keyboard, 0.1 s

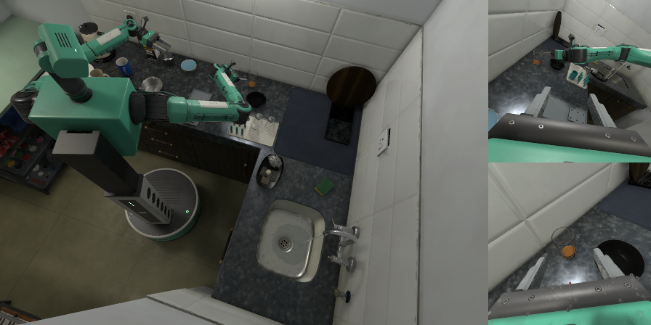R 26 1217 1188, 69 57 45, 55 0 -84, 86. L -411 1046 1216, 89 34 -31, -21 -30 -93, 69. Base. Camera 2223, 3 91 42, 100 -4 0

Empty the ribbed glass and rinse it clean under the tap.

R> d5 f14 w5
